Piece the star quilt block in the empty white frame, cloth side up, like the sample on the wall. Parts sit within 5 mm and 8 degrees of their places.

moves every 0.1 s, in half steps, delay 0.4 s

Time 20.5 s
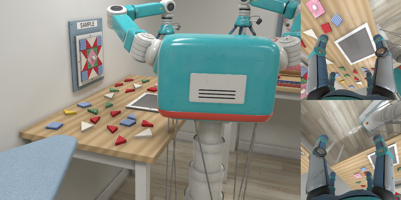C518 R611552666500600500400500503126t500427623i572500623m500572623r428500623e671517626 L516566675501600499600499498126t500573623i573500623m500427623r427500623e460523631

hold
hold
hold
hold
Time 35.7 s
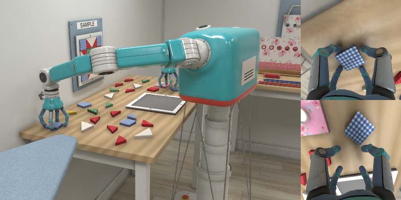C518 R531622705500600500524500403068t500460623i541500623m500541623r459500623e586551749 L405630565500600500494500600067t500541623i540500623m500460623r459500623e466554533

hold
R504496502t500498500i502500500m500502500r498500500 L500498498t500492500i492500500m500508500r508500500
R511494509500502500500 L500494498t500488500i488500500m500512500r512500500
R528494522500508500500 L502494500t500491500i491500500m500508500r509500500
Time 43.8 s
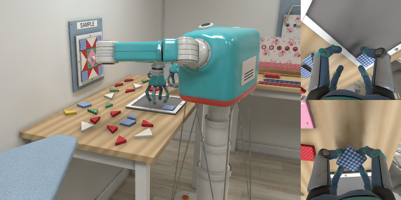C518 R541619695500600500542500409049t500470622i531500622m500532622r469500622e585550748 L508618620501600499532501595061t500538623i537500623m500463623r463500623e462551564

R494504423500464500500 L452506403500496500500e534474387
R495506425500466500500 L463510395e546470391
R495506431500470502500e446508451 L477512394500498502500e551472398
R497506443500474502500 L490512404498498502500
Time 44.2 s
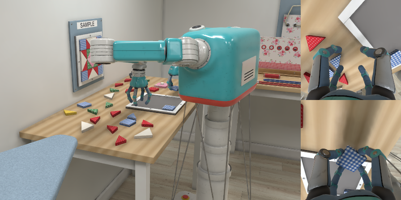C518 R539619678500600500564500424049t500470622i531500622m500532622r469500622e570553740 L489618607500600500530500595062t500538623i537500623m500463623r463500623e465546539

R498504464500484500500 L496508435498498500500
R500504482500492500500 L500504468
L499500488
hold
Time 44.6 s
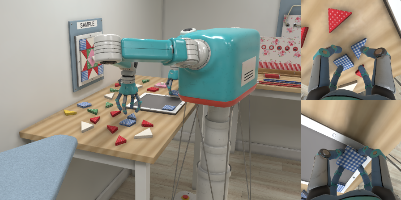C518 R537621661500600500583500444049t500470622i531500622m500532622r469500622e558555729 L481621582500600500528500596062t500538623i537500623m500463623r463500623e475540516

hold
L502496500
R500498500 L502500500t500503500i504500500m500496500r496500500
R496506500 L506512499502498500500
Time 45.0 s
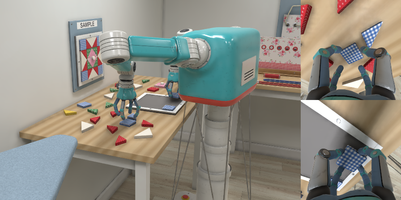C518 R537622659500600500585500447049t500470622i531500622m500532622r469500622e556556727 L481622578500600500527500596062t500538623i537500623m500463623r463500623e478539512

R494516501498498500500 L510524497502496500500i503500500m500497500
R496520501 L508530499
R500518500500498500500 L504528500
R502512498 L500520500
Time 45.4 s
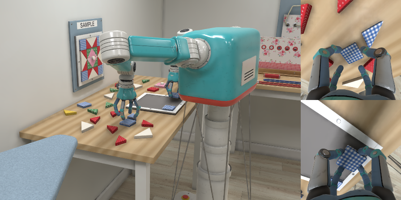C518 R537623659500600500585500447049t500470622i531500622m500532622r469500622e556556727 L482623578500600500527500596066t500540623i539500623m500461623r461500623e478539512

R502506498 L500510498
R500502500
L502500500
hold
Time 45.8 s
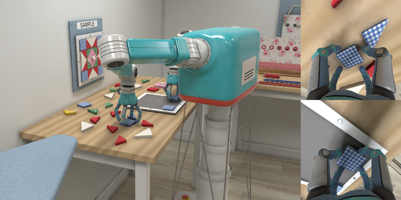C518 R536627659500600500585500448049t500470622i531500622m500532622r469500622e557559727 L483630578500600501526499597067t500541623i540500623m500460623r459500623e477543513

hold
Rt500518493i475500490m500474489r524500490 L500496500t500496500i496500500m500504500r504500500
R502496498500498498500t500506499i491500498m500490498r509500498 Lt500488500i488500500m500512500r512500500
R502496498502496496500t500499500i501500500m500501500r499500500
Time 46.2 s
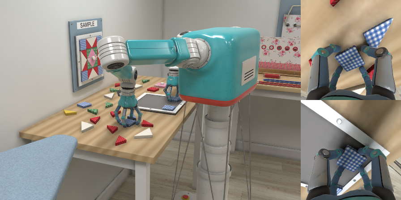C518 R536628659500600500585500448049t500470622i531500622m500532622r469500622e557559727 L483630578500600500526500597068t500541623i540500623m500459623r459500623e476543514

R500494500502494496500t500498500i502500500m500502500r498500500 Lt500498500i495500500m500505500r504500500
R500492500503490492500t500497500i503500500m500503500r497500500 Lt500491497i485500495m500516495r515500495
R502492500503484488500t500497500 Lt500481493i472500488m500528488r528500489
R502492498506480487500i502500500m500502500r498500500 L502498498t500475489i466500483m500534483r534500483
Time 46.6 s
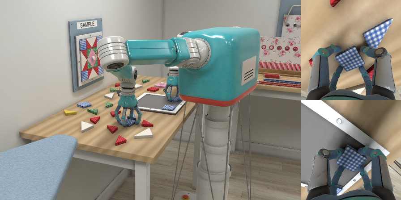C518 R536628659501600500586499449050t500469623i532500623m500532623r468500622e556559726 L482630578500600500526500597055t500534623i534500623m500465623r465500623e476543514

R504492499506478485500t500498500m500502500r498500500 Lt500477490r533500484
R512496503503486490500t500498500i502500500
R519498508r498500500 L500496500
R525498511m500501500 L502486500
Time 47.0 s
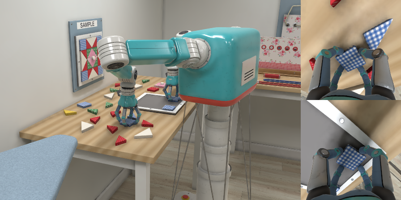C518 R536627659508600503590494457057t500465623i535500623m500535623r465500622e554557724 L482630578500600501526499597050t500532622i531500622m500468622r468500622e477543513

R527498511500500500500 L502474500
R523498509 L500468498
R517498506 L500466500
R512498503 L501472506
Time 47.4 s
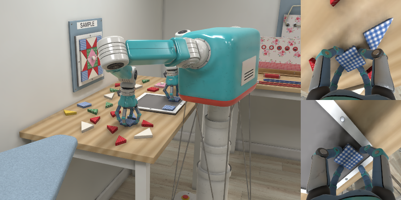C518 R540626661513599506593490465060t500463623i537500623m500537623r463500622e554557725 L483629578500600501526499597049t500531622i531500622m500469622r469500622e477543513

R506496503 L500478516
R502488500 L499482540500498500500
R498480500498500504500r500500501 L498484564500496500500e460514562
R494476503497498508500 L502486585500494500500e451520583
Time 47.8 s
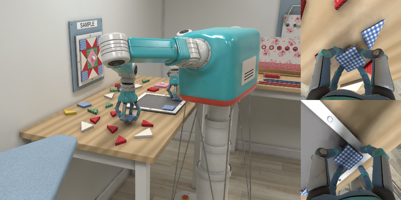C518 R544626662513599506593490465061t500463623i537500623m500537623r463500622e556557727 L483623578500600501526499597049t500531622i531500622m500469622r469500622e478540512

R492474515495494509500 L504486595500494500500e452520595
R487478539493484511500 L510490598500494500500
R482484566493474511500 L516492599500494500500
R475490588493466509500 L522496599500494500500
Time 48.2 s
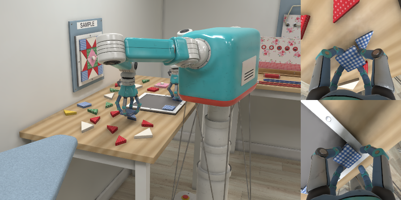C518 R544624662511599505593491465061t500462623i537500623m500537623r462500623e557555728 L482620589500600501524500597049t500531622i531500622m500469622r469500622e470542524

R469494601495460507500 L526500596
R469498605498458504500 L533504595502496502500
R471504601500458502500 L537506591502494502500e501516607
R474508592500462502500e544490522 L536508581502494500500
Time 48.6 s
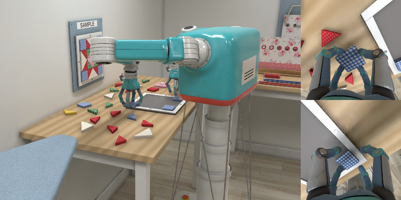C518 R540620673503600501598497480061t500463623i537500623m500537623r462500623e569550739 L485619611500600500519500598049t500531622i531500622m500469622r469500622e463547547

R476508576500470500500e529488514 L534508565500496500500
R484504548500480500500e517494508 L523504541500498500500
R493502523500488500500 L512502520
R499498508 L505498507
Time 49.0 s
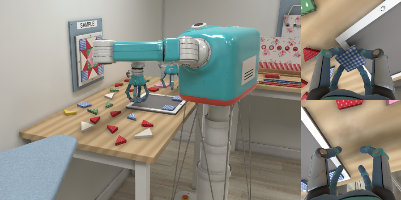C518 R533620696500600500599500510061t500463623i537500623m500537623r462500623e582547747 L492620632500600500515500599049t500531622i531500622m500469622r469500622e463551570

hold
R502498498
hold
hold
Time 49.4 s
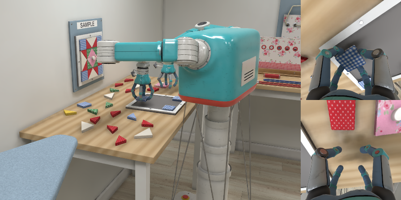C518 R530622706500600499597500524061t500463623i537500623m500537623r462500623e585546748 L496622640500600500514500599049t500531622i531500622m500469622r469500622e464553577

hold
L500508496
L501520494
L500524496
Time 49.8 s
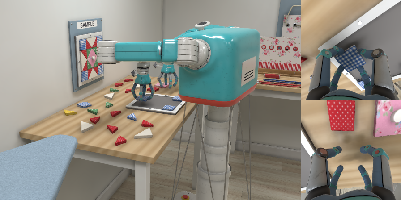C518 R530622706500600500597500524061t500463623i537500623m500537623r462500623e585547748 L496622640500600500514500599049t500531622i531500622m500469622r469500622e464553577

L500520498
L500514500
L502508500
L502502498500498500500
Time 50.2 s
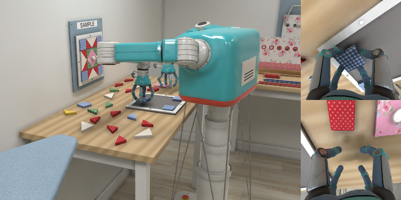C518 R530622706500600500597500524061t500463623i537500623m500537623r462500623e585547748 L496625639500600500514500599049t500531622i531500622m500469622r469500622e464556577

hold
hold
hold
R494496503500496500500t500497501i504500501m500503501r497500500 L502496500500502500500t500488496i482501494m500518494r518501494
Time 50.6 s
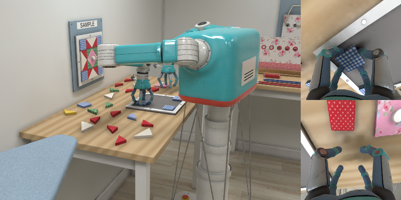C518 R530622706500600500597500524061t500463623i537500623m500537623r462500623e585547748 L496628639500600500513500599049t500531622i531500622m500469622r469500622e464557577

R483494508500492500500 Lt500499500i499500500m500501500r501500500
R457490519500480502500t500497500m500503500 L502496500498504504500t500501500i501500500m500499500r499500500
R432488532500466502500i501500500 L502494498497508506500t500502500i502500500m500498500r498500500
R410488543500456500500 L502492498497512508500t500503500i503500500m500497500r497500500
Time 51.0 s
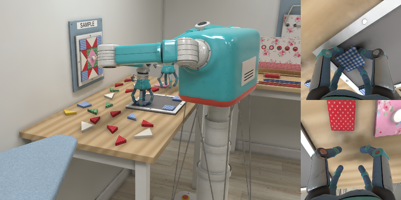C518 R529622706500600500597500525062t500462623i538500623m500538623r462500623e584547748 L496628639500600500514500599049t500531622i531500622m500468622r468500622e464557577

R395492549500450500500 L500492500495516509500
R389496553500448502500 L500492500492522513500i502500500
R393502551502448502500 L500494496490524515500t500502500i502500500m500498500r498500500
R404506546502452502500 L493494493493516509500i502500500
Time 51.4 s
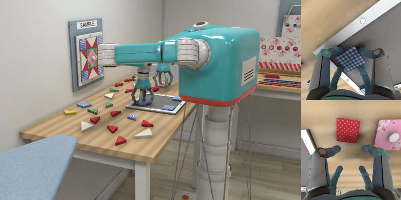C518 R515620713500600499589500546068t500459623i540500623m500540623r460500623e578547745 L496628639496600498519502598055t500534623i534500623m500465623r465500623e464556579

R419508538502460502500 L483496490
R446506526502474502500 L477498487
R476502513502488502500 L477498487
R493498505500496502500 L481496490
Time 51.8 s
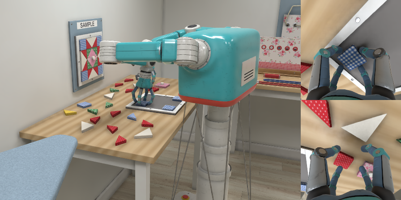C518 R492621724501600499565500576068t500459623i540500623m500541623r460500623e562552734 L495627639487599494533510594060t500537623i536500623m500463623r463500623e465554583

R500498502 L485496492
L491498495
L496496498
L502488498
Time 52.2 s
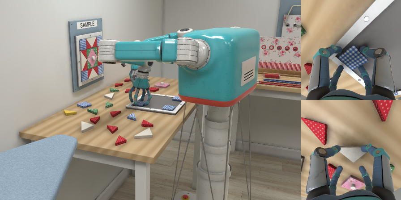C518 R484622728500600500555500584068t500459623i540500623m500541623r460500623e556555727 L490627636487599494533510594060t500537623i537500623m500463623r463500623e464553578

L504480500502500498500
L498476500503506492500
L484474500503514488500
L452474500503534488500
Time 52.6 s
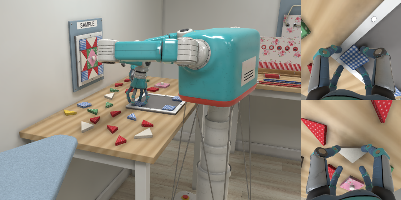C518 R484622728500600499555501584068t500459623i540500623m500541623r460500623e556555727 L488626635487599494533510594061t500538623i537500623m500463623r462500623e464552577

L421478500501556488500
L401484500501570490500
L391488499501578492500
L385492498501582494500
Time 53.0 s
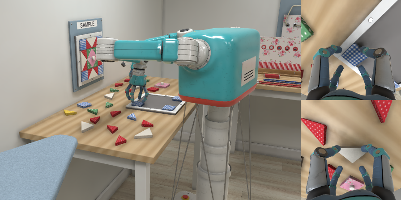C518 R484622728500600500555501584068t500459623i540500623m500541623r460500623e556555727 L484621636494600497546505588061t500537623i537500623m500463623r462500623e463549572

L385496500500584498500
L385500500500584500500
L387504498500582500500
L391508499500580502500
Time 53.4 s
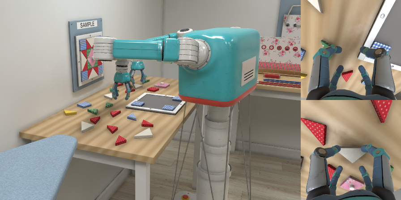C518 R484622728500600500555501584068t500459623i540500623m500541623r460500623e556555727 L463619636500600500582501557061t500537623i537500623m500463623r462500623e462549566

L399510500502574502500
L415510500500562502500
L446506499500540502500
L476502499500520502500
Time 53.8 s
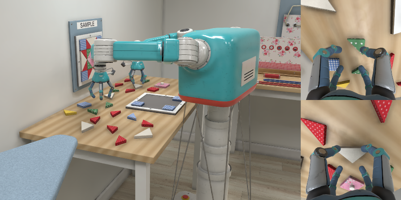C518 R484622728500600500555501584068t500459623i540500623m500541623r460500623e556555727 L435620636501600500600499491061t500537623i537500623m500463623r462500623e463552571

L492498497
hold
hold
hold
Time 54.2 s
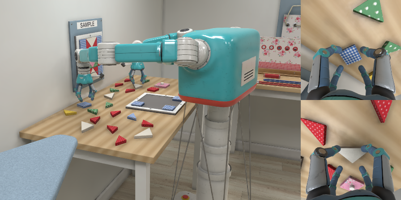C518 R484622728500600500555501584068t500459623i540500623m500541623r460500623e556555727 L422622636501600500592499460061t500537623i537500623m500463623r462500623e465555579

L500512496t500503500i504500500m500496500r497500500
L499526494
L500532496
L500528500502502500500
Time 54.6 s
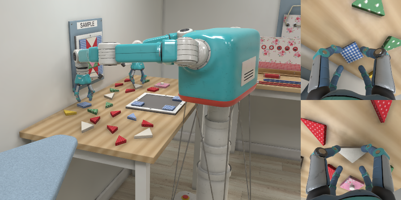C518 R484622728500600500555501584068t500459623i540500623m500541623r460500623e556555727 L421622636500600500591500459061t500537623i537500623m500463623r462500623e465555579

L502520500
L502508498500500500500
L500502498
hold
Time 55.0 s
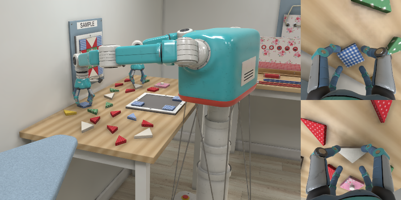C518 R484622728500600500555501584068t500459623i540500623m500541623r460500623e556555727 L421630635500600500591500458067t500540623i541500623m500459623r460500623e465559580

hold
L502498500t500492501i492500501m500508501r508500501
L502496500t500489501i488500501m500512501r511500501
Lt500490500i488500500r511500500
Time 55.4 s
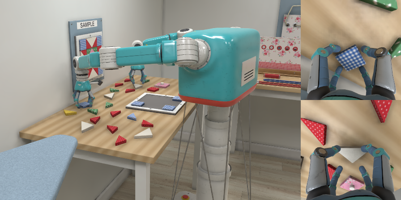C518 R484622728500600500555501584068t500459623i540500623m500541623r460500623e556555727 L421631635500600500591500459067t500540623i541500623m500459623r460500623e466560581

Lt500496499i493500499m500506499r507500499
Lt500488495i483500494m500519493r517500494
Lt500479491i471500487m500531486r529500487
Lt500476489i467500483m500535482r533500483
hold
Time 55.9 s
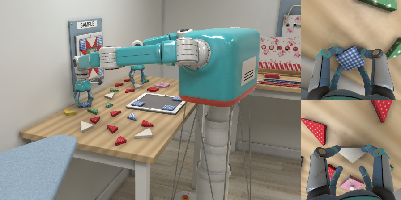C518 R484622728500600500555501584068t500459623i540500623m500541623r460500623e556555727 L421630635500600500591500459053t500532624i533500624m500466624r467500624e465560581

hold
L500494498r532500484
L500484498
L502474500
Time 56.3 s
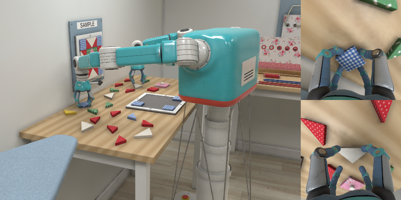C518 R484622728500600500555501584068t500459623i540500623m500541623r460500623e556555727 L421631635500600500591500459049t500530622i531500622m500468623r469500622e465560580

L510464501
L522460505500498500500
L546464516500496500500
L573470529500492500500
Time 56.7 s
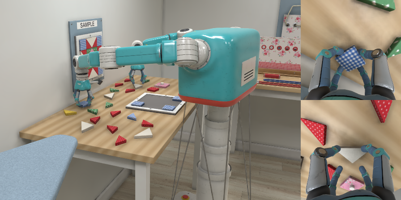C518 R484622728500600500555501584068t500459623i540500623m500541623r460500623e556555727 L421628635500600500591500459049t500530622i531500622m500468623r469500622e465559580

L596476538500490500500
L610480542500490500500
L615484545500490500500e502484514
L617488545500488498500e507484527
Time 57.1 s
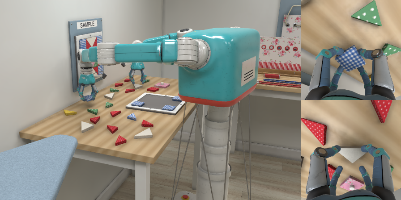C518 R484622728500600500555501584068t500459623i540500623m500541623r460500623e556555727 L433620640500600500593500463049t500530622i531500622m500468623r469500622e464553576

L617494545500488498500
L617496545500490500500
L617504545500490500500
L615504545500488498500
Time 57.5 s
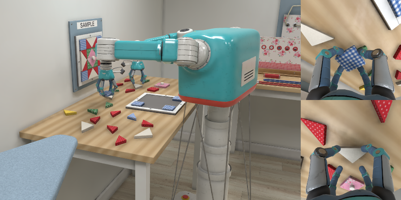C518 R484622728500600499555501584068t500459623i540500623m500541623r460500623e556555727 L455618649500600500595500469049t500530622i531500622m500468623r469500622e464550579

L615506545500488498500
L613510544502488500500
L602512539502490500500
L585510533500492500500
